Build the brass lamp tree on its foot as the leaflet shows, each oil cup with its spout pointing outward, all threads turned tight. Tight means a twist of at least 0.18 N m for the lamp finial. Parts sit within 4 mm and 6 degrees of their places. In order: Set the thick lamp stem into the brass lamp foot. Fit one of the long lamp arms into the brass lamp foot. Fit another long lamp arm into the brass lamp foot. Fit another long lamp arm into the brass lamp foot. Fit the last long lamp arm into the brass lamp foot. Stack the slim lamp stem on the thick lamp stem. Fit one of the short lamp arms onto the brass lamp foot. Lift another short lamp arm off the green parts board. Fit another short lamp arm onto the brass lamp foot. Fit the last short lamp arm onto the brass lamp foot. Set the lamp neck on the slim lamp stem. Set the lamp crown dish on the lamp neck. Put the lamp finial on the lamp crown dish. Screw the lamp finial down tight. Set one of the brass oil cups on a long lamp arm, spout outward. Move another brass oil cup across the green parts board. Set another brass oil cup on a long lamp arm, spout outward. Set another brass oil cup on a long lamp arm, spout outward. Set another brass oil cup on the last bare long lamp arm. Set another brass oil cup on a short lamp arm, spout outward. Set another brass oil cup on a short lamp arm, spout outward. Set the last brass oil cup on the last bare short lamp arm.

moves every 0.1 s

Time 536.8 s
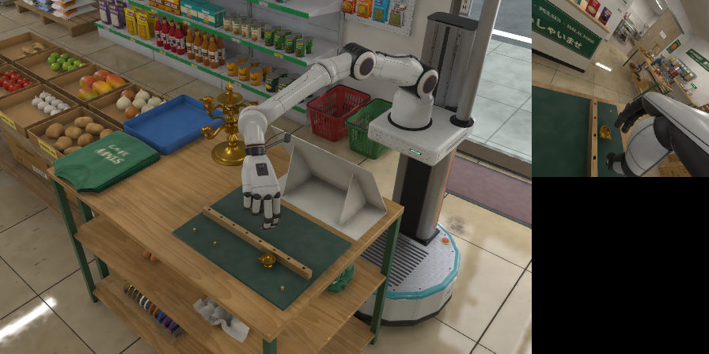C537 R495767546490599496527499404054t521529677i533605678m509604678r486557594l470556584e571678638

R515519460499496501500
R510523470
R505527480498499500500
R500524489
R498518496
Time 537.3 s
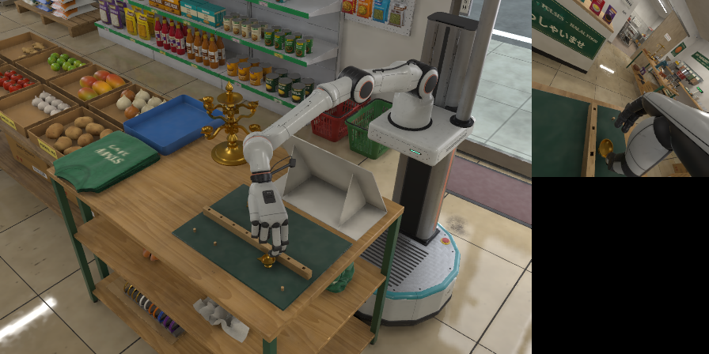C537 R499780533490599495531499405054t521529677i533605678m509604678r486557594l470556584e570694629

R498508500
hold
R500498502
hold
hold
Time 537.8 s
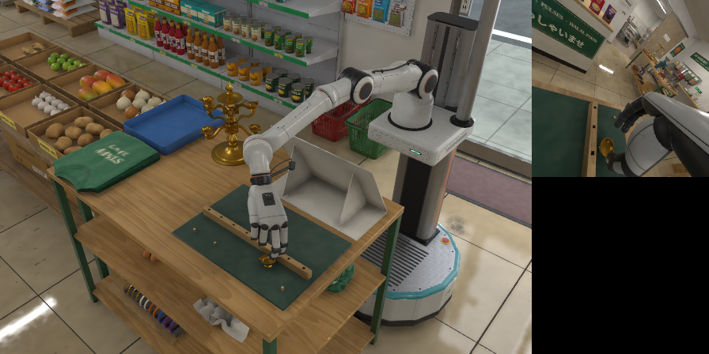C537 R498781533490599494531498405054t521529677i533605678m509604678r486557594l470556584e569695629

hold
hold
R500499502
R499499502
R500499502
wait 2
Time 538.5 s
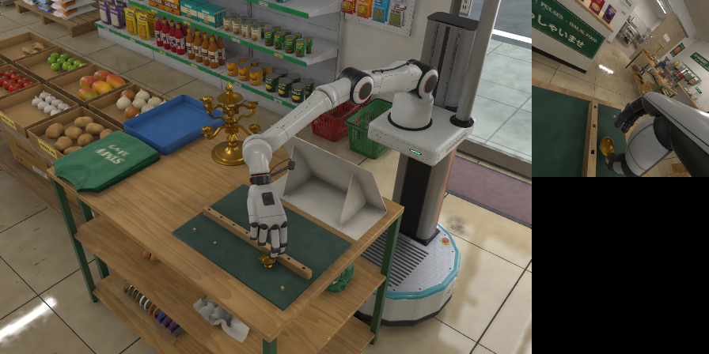C537 R498781534490599494531498405054t521529677i533605678m509604678r486557594l470556584e569695630

R499508500t500503500i500497500m500498500
R498518500m500499500
R498526500t500507499i500496499m500497499r500500497l500500498
R498524499t500502500m500499500r499500500l500499500
R499518500t500499500i501500500m500499500r500500501
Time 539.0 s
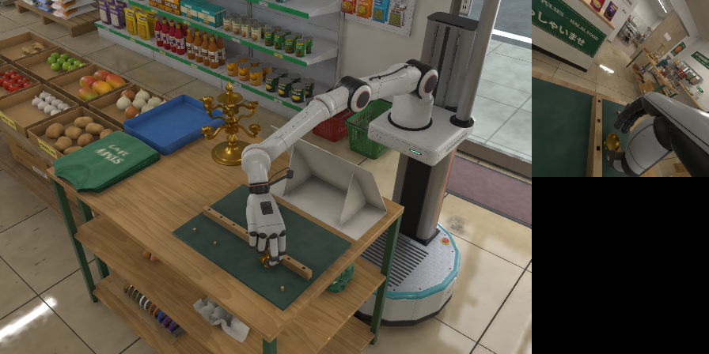C537 R497791533490599495531498405046t521534676i533600678m509602677r486557592l470556583e568704629

R499513500t500501500i500498500m500498500
R499506501t500504500i500496500m500495500
R500502501
R501499501t500504500i500496500m500496500
Rt500504500i500496500m500496500
